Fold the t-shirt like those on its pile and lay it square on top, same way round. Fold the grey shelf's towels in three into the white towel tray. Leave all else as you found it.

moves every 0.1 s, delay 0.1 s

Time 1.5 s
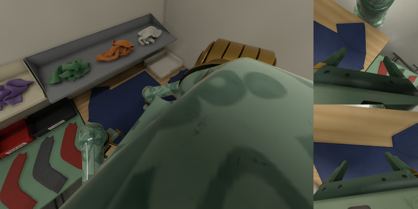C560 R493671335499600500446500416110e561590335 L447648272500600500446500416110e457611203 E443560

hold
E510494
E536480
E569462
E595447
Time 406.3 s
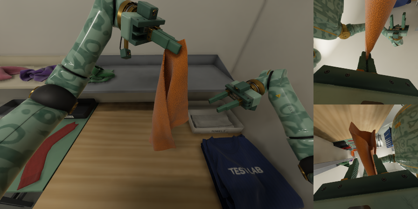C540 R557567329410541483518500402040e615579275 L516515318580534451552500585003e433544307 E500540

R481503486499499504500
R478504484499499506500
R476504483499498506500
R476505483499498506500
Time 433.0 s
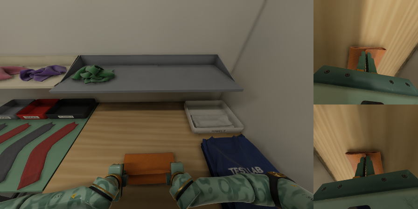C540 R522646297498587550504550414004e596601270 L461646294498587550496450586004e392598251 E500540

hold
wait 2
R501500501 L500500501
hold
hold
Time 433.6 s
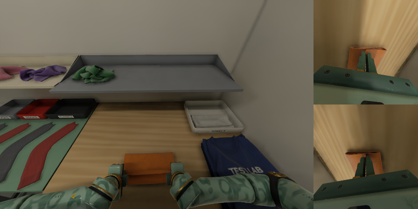C540 R522646297498587550504550414004e596601270 L461646294498586550496450586004e392598251 E500540

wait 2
R500500500500500500514 L500500500500499500514
hold
L500499499500500500500
L500499499
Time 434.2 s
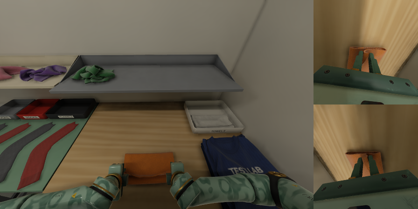C540 R522646297498587550504550413018e596601270 L461646295498587550496450586018e392598251 E500540

hold
hold
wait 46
R500499495497500500500 L500499495497500500500
R500498490494500500500 L501498491494500500500
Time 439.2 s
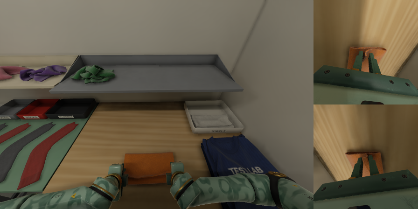C540 R522646297498587550504550414018e596601270 L461646294498587550496450586018e392598251 E500540

R501496487491500500500 L501496487491500500500
R501494486489500499500 L501495486489500500500
R501492487489500499500 L500493486489500500500
R500491489490500499500 L500491488490500500500
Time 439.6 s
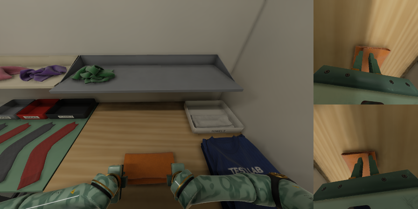C540 R523644292498592539504539408018e596601270 L462645289498592539496461592018e393599251 E500540

R500492491493500500500 L501491491493500499500
R500493494495500500500 L501493495495500499500
L500497497
L500499499
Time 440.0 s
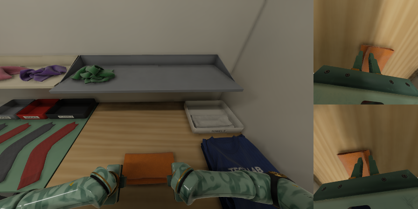C540 R523641288498596528505528404018e595601271 L462641286499596528495472596018e393599252 E500540

hold
hold
hold
R500498501500496499532 L500498501500504501532
R500497502501492498500 L500497503501509502500
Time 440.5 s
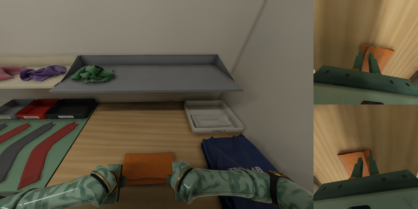C540 R523641288499596528505528404018e595601271 L462641285499596528496472596018e393599253 E500540

R500496504502488498500 L500495504502513503500
R500495505502485497500 L500494504502515503500
R499494505502484497500 L500495505502516503500
R499495505502484497500 L500496505502516503500
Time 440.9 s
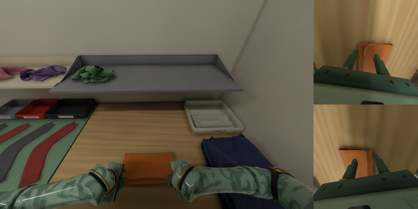C540 R523639290497596529524529408050e595599273 L462639287501595530516470594050e392597255 E500540

R499496505502484497500 L500496505502516503500
R499496505502484497500 L501496505502516503500
R499496505503484497500 L501497505502516503500
R500497505503483497500 L500497505502516504500
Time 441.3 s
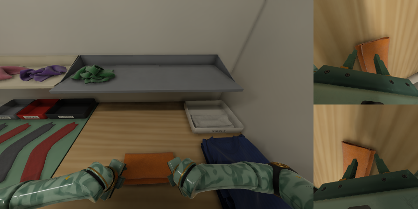C540 R522637292494595532547531417050e597596276 L462637290504595532540469586050e390594257 E500540

R500498505502483497500 L500497506502516503500
R499498506502484497500 L501498506502516503500
R499499505502484497500 L500499506503516503500
R499499505503484497500 L500499505503516503500
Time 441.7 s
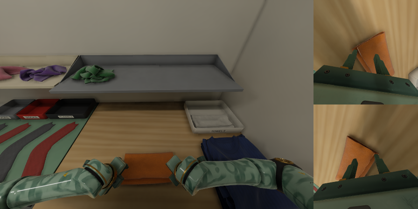C540 R522636295490594533567531433050e599593278 L462637292507594534561469573050e388591259 E500540

R500499506504485497500 L500499505504516504500
R500499506505485497500 L500499506505515504500
R499500506505485497500 L500500506505515504500
R499501506505485497500 L501501506505515504500
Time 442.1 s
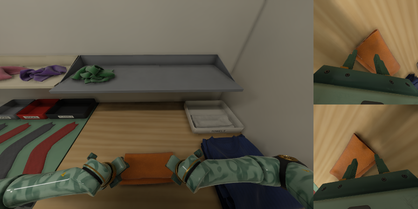C540 R522636297487592536582531452050e601590279 L462636295510592537578469555050e386588259 E500540

R500501507506485496500 L501501507506515504500
R500501507506485496500 L500502506506515504500
R499502506506484497500 L500502506505515504500
R499502506505484497500 L500502506505515503500
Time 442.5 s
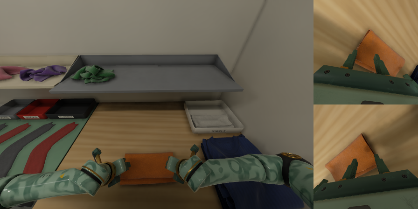C540 R521637300483590540592529475050e603588280 L462637297513590542590471533050e385586259 E500540

R500502506505485497500 L500503506505515503500
R500503506505485497500 L500504507505515504500
R499504506506485496500 L501504506506515504500
R500504506506486496500 L501504506506515504500
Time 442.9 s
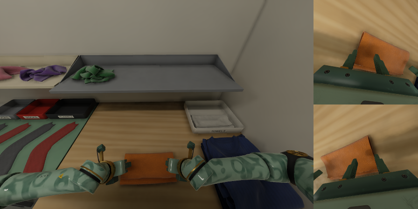C540 R521638303477588543597525499050e605585280 L463639300518588545596475510050e383583259 E500540

R500503505504489498500 L500503505504512503500
R500502503503492499500 L500502504503508502500
R500501502 L500501502501504501500
hold
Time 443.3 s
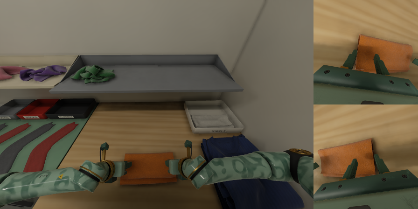C540 R521640305474586544596522515050e607583280 L463640302522586547598479493050e382582259 E500540

R500500500500499500500 L500500499
hold
R500499499500500500500
hold
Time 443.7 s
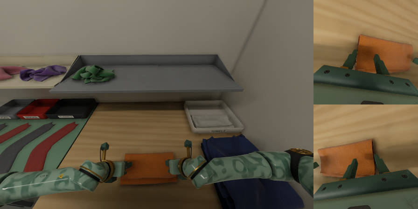C540 R521640305473586544596521516050e607583280 L463640302522586546597479493050e381582260 E500540

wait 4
R499500499
hold
hold
hold
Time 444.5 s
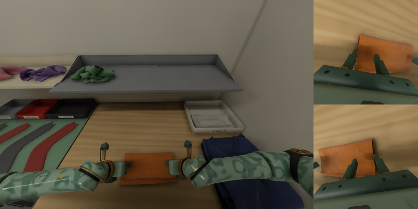C540 R521640305474586544596522516050e607583280 L463640302522586546597479493050e382582259 E500540

R500503500 L500503500
R500508500 L500508500
R500511499 L500512500
R500513499 L500514499
R500515500 L500514499
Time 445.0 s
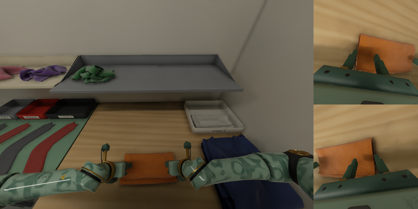C540 R521643305474586544596522516050e606584280 L463644303522586546597479493050e382583259 E500540

R500514500 L500514500
R500511500 L501512500
R500508499 L501508500
L500503499
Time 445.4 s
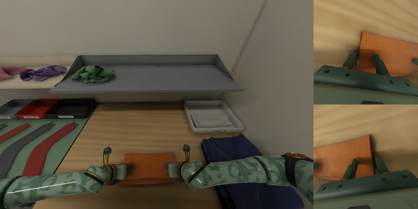C540 R520648305474586544596522516050e606586279 L463650302522586546597479493050e383585258 E500540

hold
hold
hold
R499500500500500500478 L501502500500500500478
R497500500 L502502500
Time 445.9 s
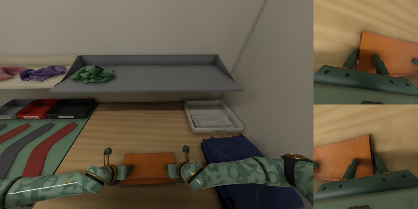C540 R520649305474586544596522516050e605587278 L463650302522586546597479493050e383585258 E500540

R496501500 L504502500
R497501500500500500497 L503501501
L502500500
R499500500
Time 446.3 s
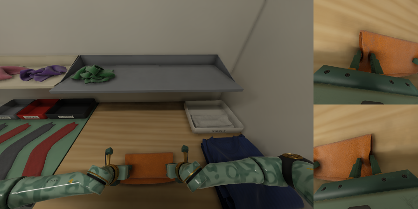C540 R519650305473586544596522516026e604587279 L464651303522586546598479493028e384586259 E500540

hold
hold
R499500500500500500490 L502501500500500500490
R498500500500500500490 L503501500500500500490
R498501500500500499491 L502501500500500500490
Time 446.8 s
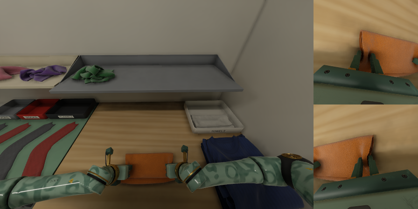C540 R519650305473585544596522516017e604587279 L465651303522586547597479493020e385586259 E500540

R498501500500500499491 L502501500500500500491
R498502500500500500493 L501502500500500500494
R498502500500500500494 L502502500500500500494
R499502500500500500494 L501502500499500500494
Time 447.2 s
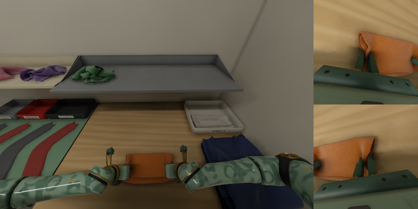C540 R518650305473585545596522516012e603588279 L466651303523585547597478493012e385587259 E500540

L500503500499500501495
L500503500500500501495
R500502500499500499500 L500502500500500500495
hold
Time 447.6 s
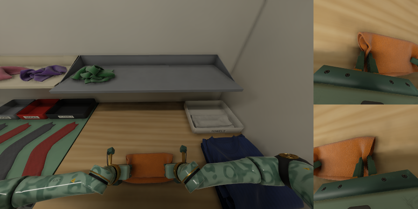C540 R517650305473585545596522516012e603588279 L466650303522586547597479493010e386587260 E500540

hold
hold
hold
R500497500 L499499500
R500493501500501499500 L500494501
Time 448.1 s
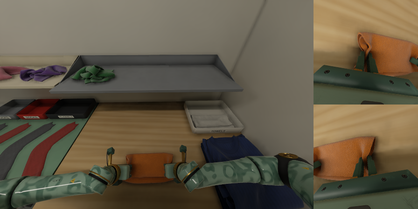C540 R517649305474586544596521516012e603588280 L466650303523585547597478493009e385587259 E500540

R500489502501501498500 L500489502
R500485503501501498500 L500485502501500501500
R500483502501501498500 L500483502
R501484502501501498500 L500484502
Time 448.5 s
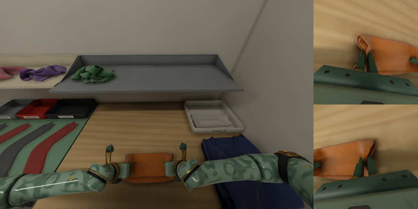C540 R517644305476586545597519515012e602587281 L466645303522585547597479492008e385586260 E500540

R501487502501501498500 L501488502501500500500
R500491502 L501491501
R500495500
hold
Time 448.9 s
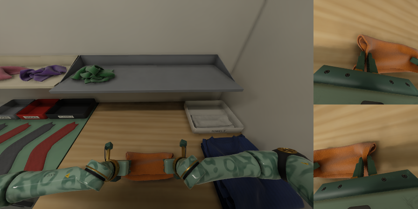C540 R517639306478586546598517514012e601586283 L466640304522585548597479492008e385585261 E500540

hold
hold
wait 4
R504494507501501498500 L503493505
R507487514502502497500 L507487511501499500500
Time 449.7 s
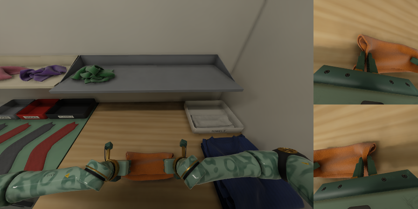C540 R518639306478586546598517514012e601586283 L466641304522585548597479492008e385585261 E500540

R511482521502503496500 L511482518503499500500
R514481525503503495500 L513480521503499500500
R516483528503503495500 L515482523503499500500
R516486528504503495500 L516485524503499500500
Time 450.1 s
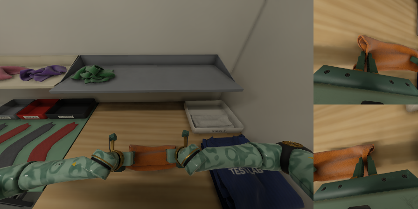C540 R523632316486585550599510511012e602581286 L471633312522583551598479493008e388585267 E500540

R517489528504503495500 L518489524503499500500
R519492529504503495500 L519491525503499500500e520501521
R520493530503503496500 L519492525503499500500
R520494530503502496500 L520493525503499501500
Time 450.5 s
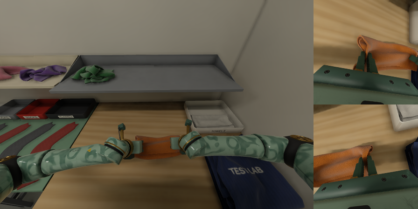C540 R529628327493583555600504507012e604576287 L478629322521581554598479493008e397586276 E500540

R521494530504502496500 L521494526503499500500
R522495530504503496500 L521495526503499500500
R522495530504503496500 L521496526503499500500
R521496530503503495500 L521496526503499500500
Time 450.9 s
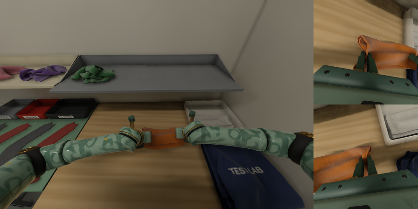C540 R539625342500580559600497503012e607572288 L488626334519579558598480494008e406586283 E500540

R521497530503503495500 L521497526502499500500
R521497530503503496500 L521497525502499500500
R521498530503503496500 L521497525503499500500
R521498529503503496500 L520498525503499501500
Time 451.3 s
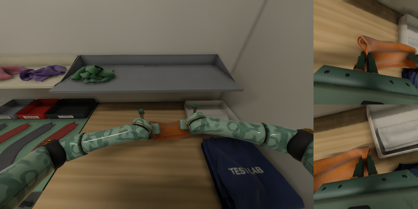C540 R548624355508578562600491499012e607569289 L497625346518577561598480495008e417586289 E500540

R521498529503503496500 L520498525503499501500
R521498529503503496500 L521499525503499500500
R520498529503503496500 L521499525503499500500
R519498528503503496500 L519499524502499500500
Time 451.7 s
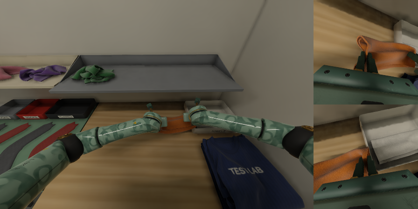C540 R557624368515575565599485494012e606568290 L507625357517575564598481496008e429584294 E500540

R516499522503503497500 L515499519502499500500
R511499516502502498500 L511499513
R506498508 L505500505
hold
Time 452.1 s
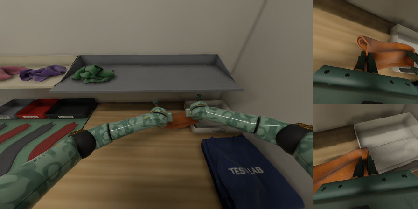C540 R562624377520572566598482490012e603567292 L513624365516574566598481497008e438582297 E500540

hold
L499500500
hold
hold
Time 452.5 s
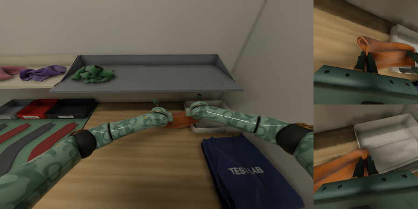C540 R563623377520572566598482490012e603567292 L513624365516574566598481497008e439582297 E500540

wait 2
Re498510497
R500500499e497522492
R500500499e494529489
Re492530488 L499499499
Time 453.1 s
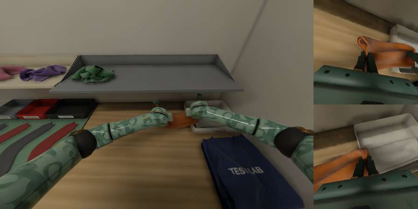C540 R562624377519573566598483490012e603571291 L513625365516573566598481497008e439582297 E500540

Re490530488
Re487530488
Re484529488
Re482527488
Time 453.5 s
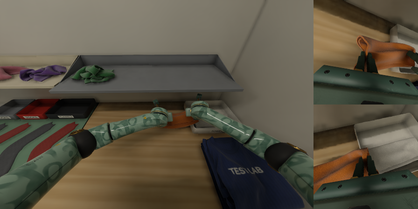C540 R562623377519573566598483490012e599584285 L513625365516574566598481497008e439582297 E500540

R500500499e479527488
Re476526488
Re473524489
Re475519491
